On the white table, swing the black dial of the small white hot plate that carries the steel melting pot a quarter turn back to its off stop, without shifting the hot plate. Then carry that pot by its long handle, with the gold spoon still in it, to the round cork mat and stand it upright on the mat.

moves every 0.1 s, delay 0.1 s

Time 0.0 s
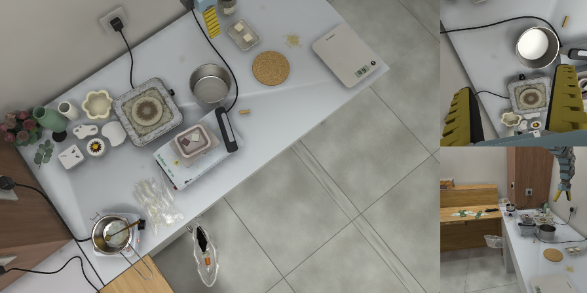C578 R483700383500600500560500420092e527605362

hold
Re502504500
Re505508498
Re506514498
Re506515496
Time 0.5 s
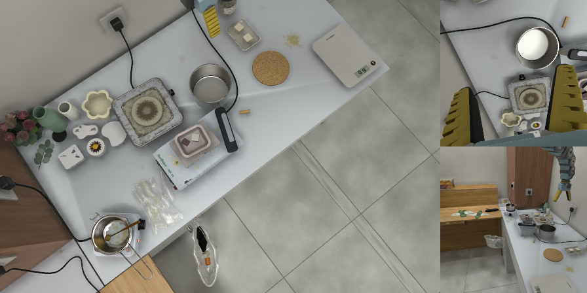C578 R483700383500600500560500420092e529608361

Re505516495
Re505515493
Re503515493
R499500501e501514492
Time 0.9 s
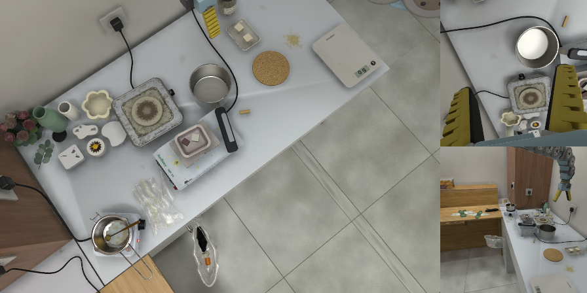C578 R483700383500600500560500420092e531614358

R499500500e500515490
Re499514490
R501501500e499514490
Re497514490
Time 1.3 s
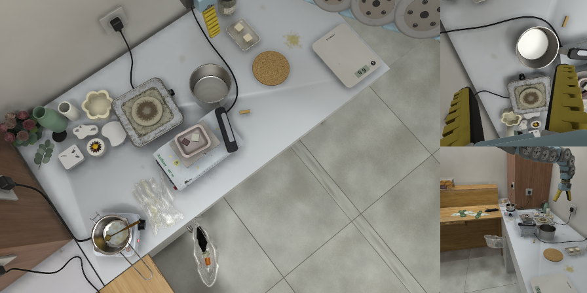C578 R483700383500600500559500420092e531621354

Re497512490
Re496511491
Re496510492
Re496508493
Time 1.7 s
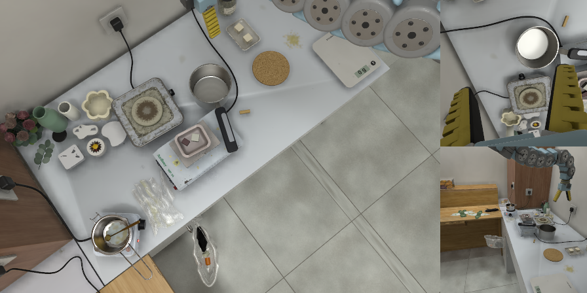C578 R483700383500600500560500420092e529626350

Re496508494
hold
Re497507495
hold
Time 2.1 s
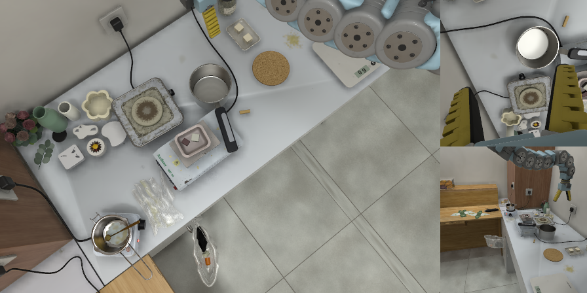C578 R483700383500600500560500420092e528629348

Re498507495
hold
Re498506497
hold
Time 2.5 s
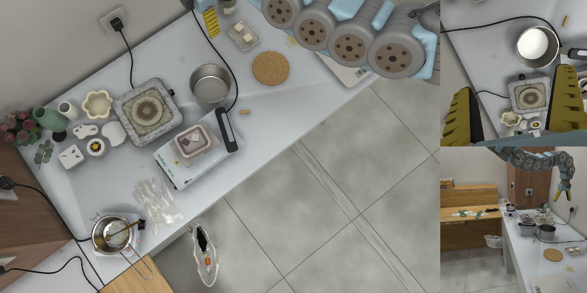C578 R483700383500600500560500420092e527632347

hold
Re499504499
R500500500
hold
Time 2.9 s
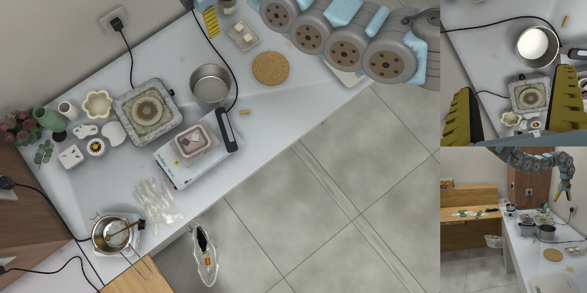C578 R483700383500600500560500420092e527633346

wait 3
Re501505501
Re501505501
Re501505502
Re502505502
Re502505503
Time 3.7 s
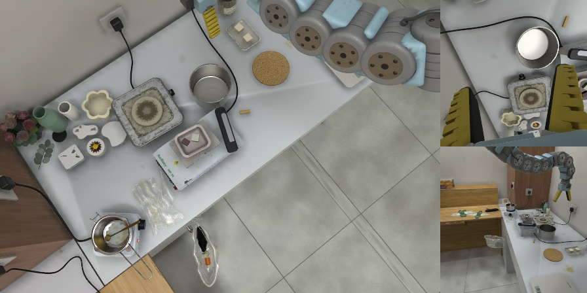C578 R483700383500600500560500420092e527633346

Re502504503
Re502503503
Re503503504
Re503502504
Re503501504
Re503500504
Re503498504
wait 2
Re501493502
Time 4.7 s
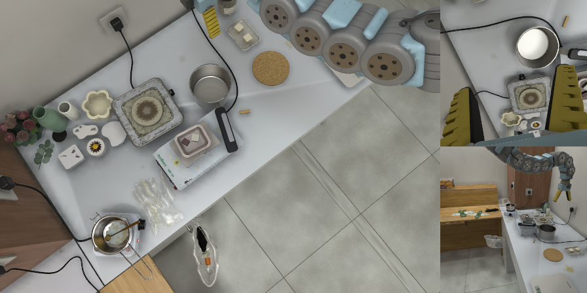C578 R483700383500600500560500420092e527633346

hold
Re500508500
Re498494498
Re497491497
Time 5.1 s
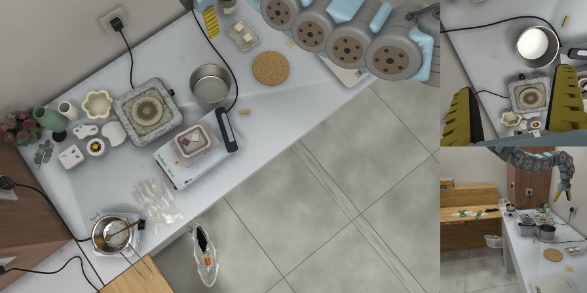C578 R483700383500600500560500420092e527631347

Re495489495
Re493485493
Re494475490
R492469505504501506500
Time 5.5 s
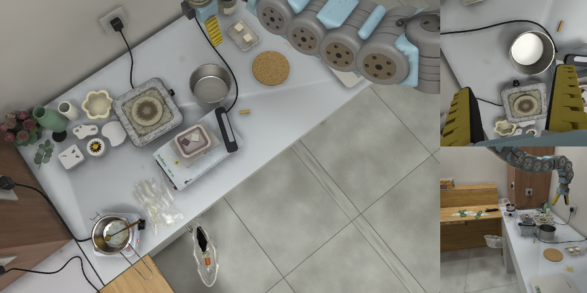C578 R486710380506600496561493421092e526636347

R486457501506499509500
R482452491509496512500e520479478
R479451480511491513500
R476453469512487514500
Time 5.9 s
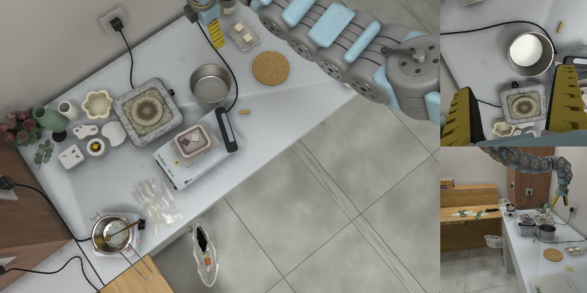C578 R485707378501600500562500422092e530636344

R476461458513483512500
R483479452511482509500
R488493454508484508500
R490494457507486508500
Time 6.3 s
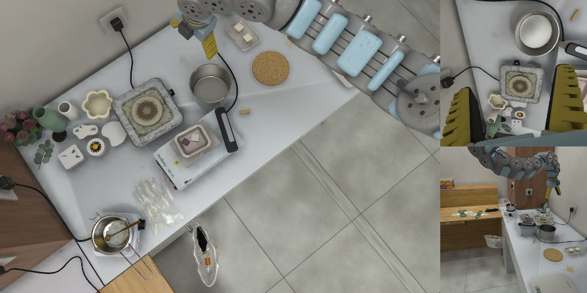C578 R478695360484598515577522440092e543639336

R489493456508486508500e519509485
R489493456508486509500e517508485
R490493457507486508500e514509484
R490493457507485508500
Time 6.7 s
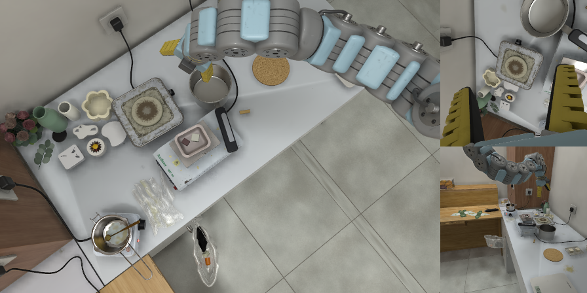C578 R474692341469592522585538462092e550643329

R488492457508485509500
R489492457508486509500
R490492457508486508500
R489492458508485508500
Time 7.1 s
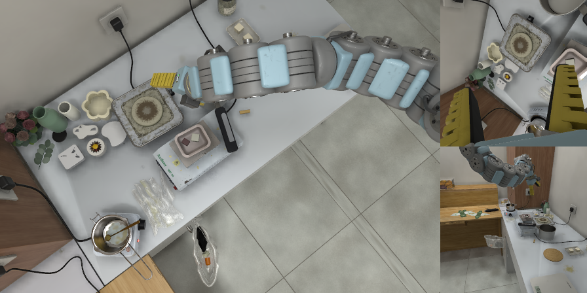C578 R469688322452584525585552487092e553645321

R489491457508485508500
R490491456508485508500e503506483
R489491457509486508500e503507482
R489492457509486508500
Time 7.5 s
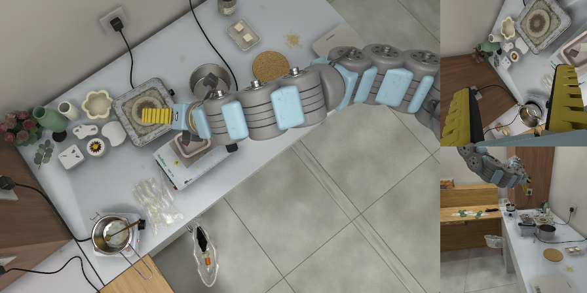C578 R464684303437574524578561514092e554647314

R490491457508485509500
R490491457508485508500
R490492456508485508500
R489490455508485509500e498509481
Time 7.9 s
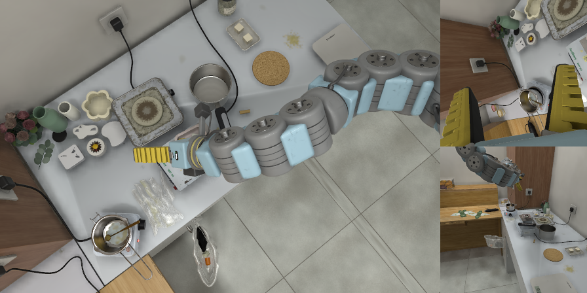C578 R459680283424563517564567538092e553647308

R491491458509486508500e498511480
R490491457509485508500e495504484
R490492457509485508500
R491492458508486508500
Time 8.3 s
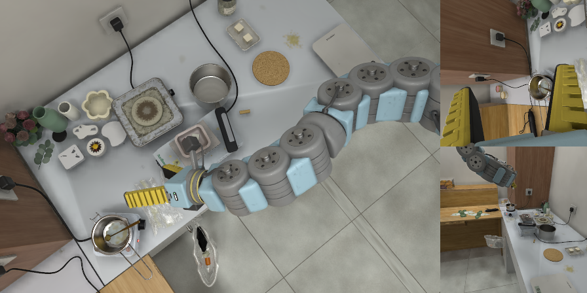C578 R455676264414551507545566560092e551650299

R491491459507486508500e495507483
R492493464507488507500e497510483
R495496474506491505500e497505489
R497497484503494503500e498501495
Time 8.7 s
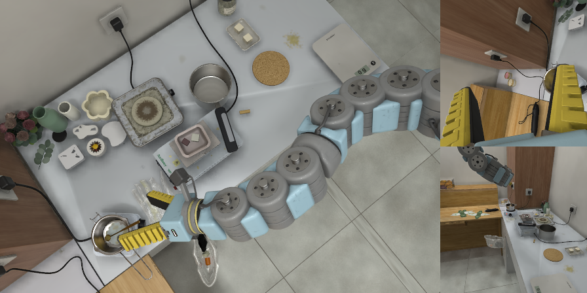C578 R452673248409542496526563573092e549652293

R499499493501497501500
hold
R500500500
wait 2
R500502500
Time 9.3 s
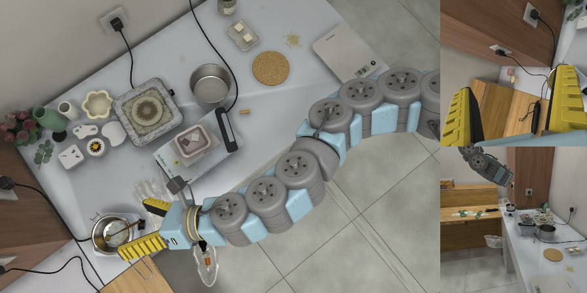C578 R451672246409541494523562575092e548652292

R500505500e500505500
R500508500e500509500
R500511500e500512500
R500515500e500515500
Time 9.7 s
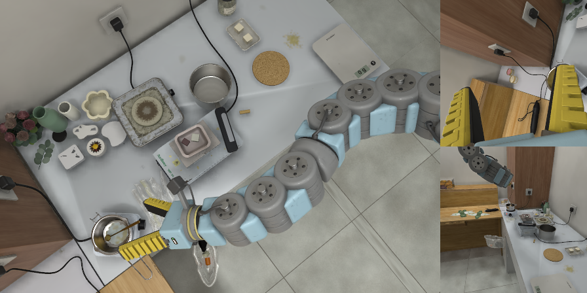C578 R451675246409541494523562575092e548655292

R501518500e500518500
R500521500e500520500
R500524500e501522500
R500524500e501523499
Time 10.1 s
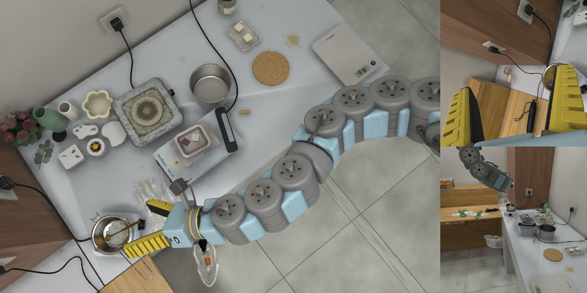C578 R451684246409541494524562575092e549664292

R500520500e500521500
R500519500e500520500
R500520500e500519500
R500519499e500518500
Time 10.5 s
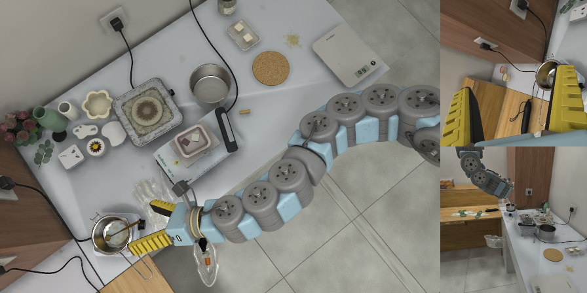C578 R451694246409541494524562575092e549674292

R500517500e500518500
R501517500e500518500
R500519500e500519500
R500519500e500519500
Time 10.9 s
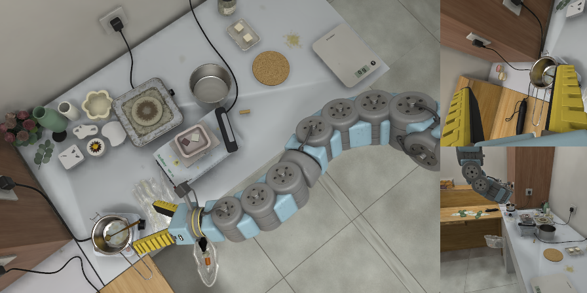C578 R451702246409541494523562575092e549682292

R500518500e500518500
R500517500e499517500
R500517500e499518500
R500520500e500520500
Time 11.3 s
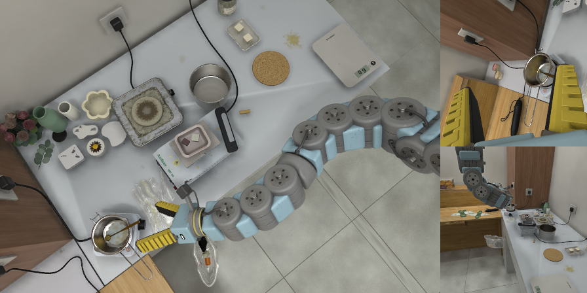C578 R451710246409541494523562575092e549690292

R500521500e500520500
R500519500e500520500
R500519500e500520500
R500521500e500521500
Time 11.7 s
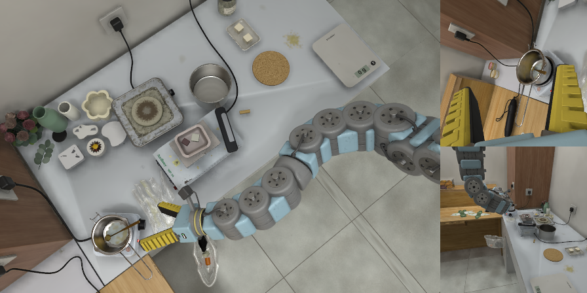C578 R451719246409541494523562575092e549699292

R500520500e500520500
R500519499e500519500
R500520499e500520500
R500522500e500521500
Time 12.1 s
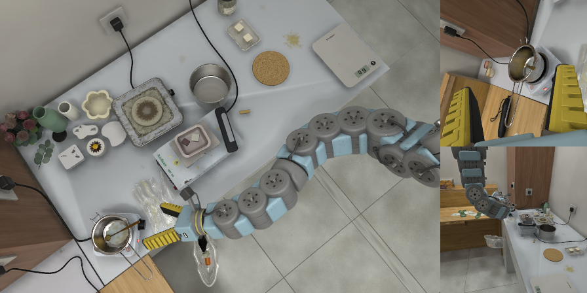C578 R451728246409541494523562575092e549708292

R500520501e500520500
R500518500e500519500
R500519500e500519500
R500519500e500519500
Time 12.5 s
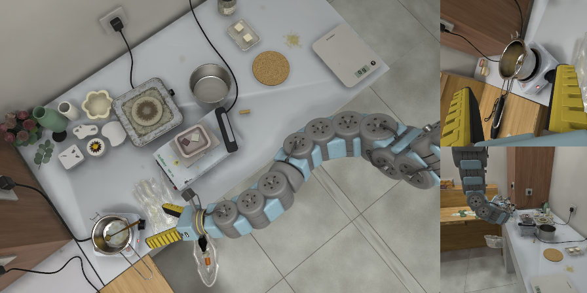C578 R451737246409541494523562575092e549717292

R500518500e500519500
R500519500e500519500
R501519500e500518500
R501518500e500518500
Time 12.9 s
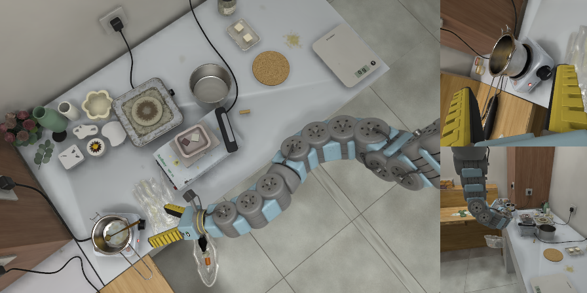C578 R451745246409541494523562575092e549725292

R500518500e500518500
R500518500e499518500
R500519500e499519500
R500520500e500520500
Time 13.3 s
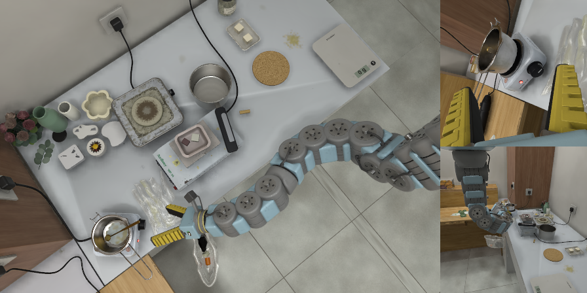C578 R451753246409541494523562575092e549733292

R500518500e500519500
R500515500e499517500
R500512500e499514501
R500508500e499510500
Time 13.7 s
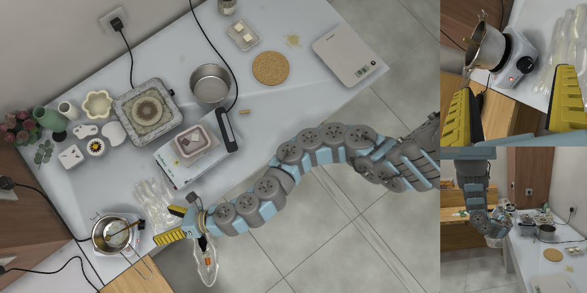C578 R451761246409541494523562575092e549741292

R500505500e500506500
hold
hold
hold
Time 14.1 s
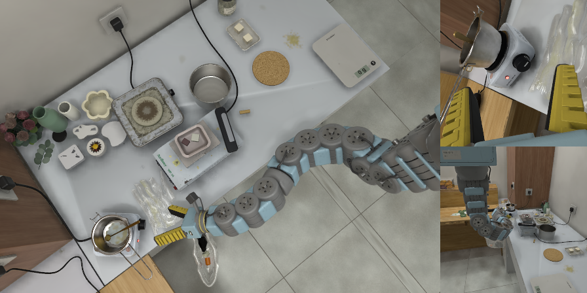C578 R451762246409541494523562575092e549742292

hold
R496502501500500502460
R492504501499499504460
R486507501497497507460
R481510502496496510460
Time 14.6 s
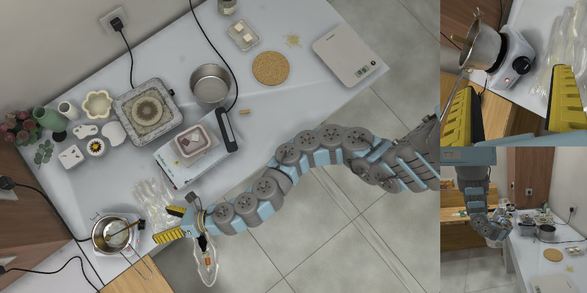C578 R449763246408537492520564574073e549745292

R477512504497496511476
R478512502497496511500
R482512501497497508500
R486512501498498505500
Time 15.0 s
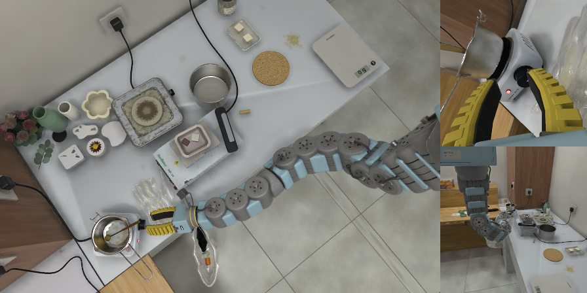C578 R439769247404523486506570571040e549755288

R489511501
R490511500
R491506500
R493504500
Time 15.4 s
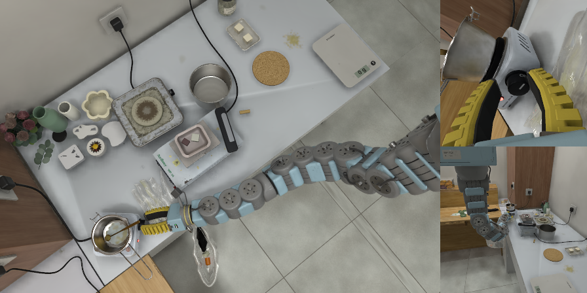C578 R434773247403519484502571570040e547758284

R497503501
hold
hold
R500500500500499500460
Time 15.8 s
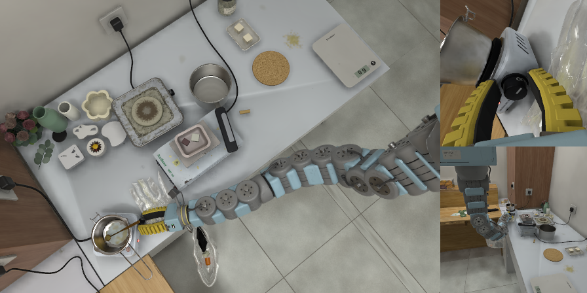C578 R433774247403519484503571570040e547758283

hold
hold
hold
hold
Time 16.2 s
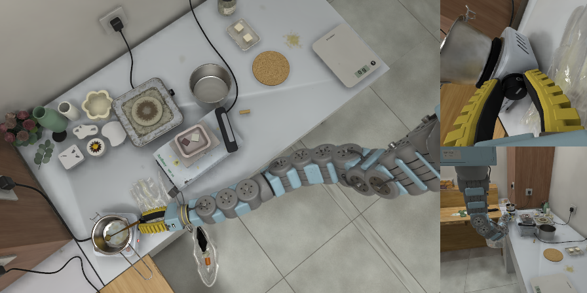C578 R433774248403519483502571570027e547758284

hold
hold
hold
R499500499508501500500
R499500499516501499500
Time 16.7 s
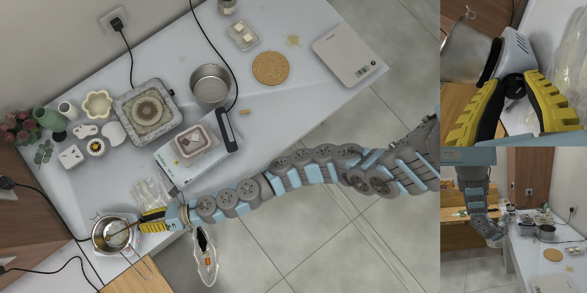C578 R433774247403520484502570572026e546757284

R499500499518500499500
R499500499518500499500
R499500499518499500500
R499500499518499500500
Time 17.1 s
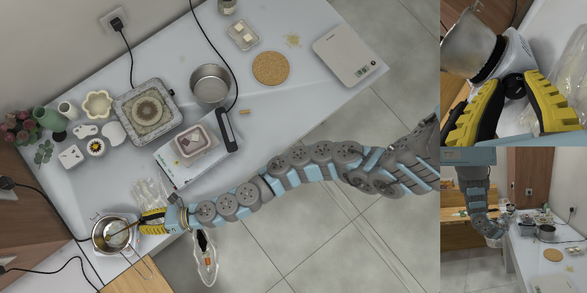C578 R433774247404524490503548588026e544752284

R499501499518500499500
R499500499519500499500
R499501499519500500500
R499501500518500500500
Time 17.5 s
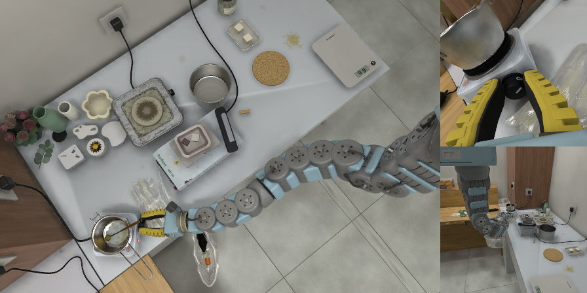C578 R433773246404527497503522598026e541748281

R499501500518500499500
R499501500518500499500
R499501500518500499500
R499501500518500499500e499502488
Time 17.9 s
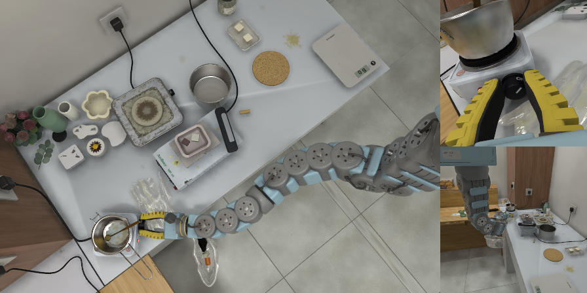C578 R433773246404527505504495600026e540745277

R499501500518500499500
R499501500518500499500
R499501500519500499500
R499502500519500499500
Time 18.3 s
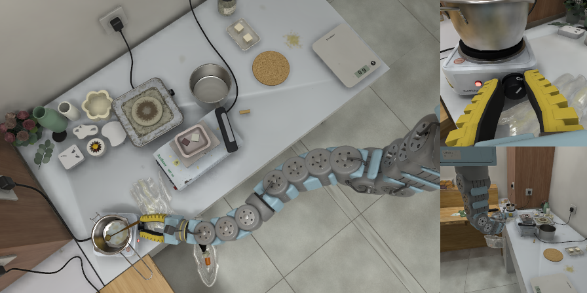C578 R433773245404526512503468595026e540746271

R499502501518500499500
R499502501518499499500
R499502501518500499500
R499502501517500499500
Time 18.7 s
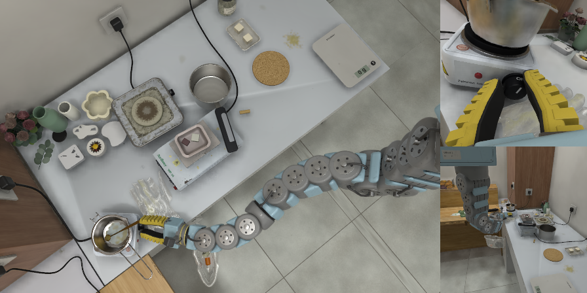C578 R433774244404523519503443582026e540746265

R499501501514500499500
R499501502511500499500
R499501502506500500500
R499501502502500500500
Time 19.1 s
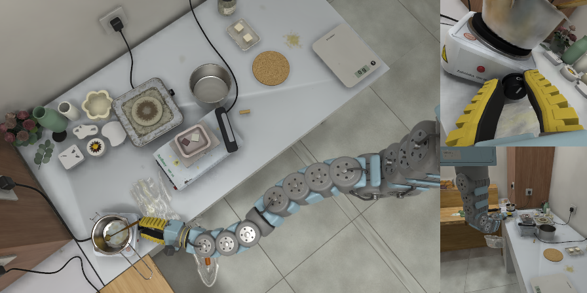C578 R433774244405519523502428570026e540747261

hold
hold
R499500502501500500520
hold
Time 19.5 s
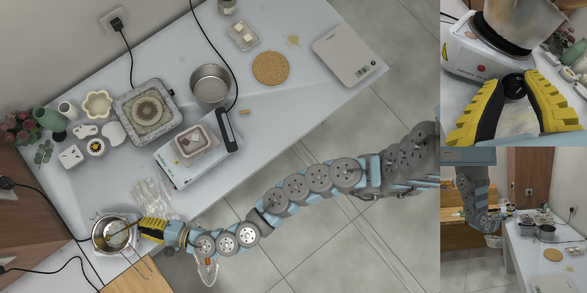C578 R433774244405519523502428569027e540747261

hold
hold
hold
hold
